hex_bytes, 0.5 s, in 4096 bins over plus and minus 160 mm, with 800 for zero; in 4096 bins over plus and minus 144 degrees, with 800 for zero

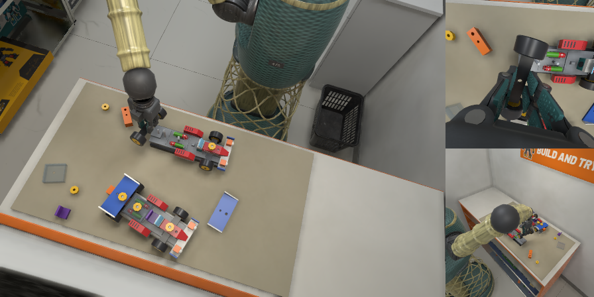R -150 917 491, -2 100 3, 87 3 -49, 21. Base. Camera 1083, 10 91 41, 99 -11 0

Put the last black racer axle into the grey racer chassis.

9719979477F47EA75CFF0800800800
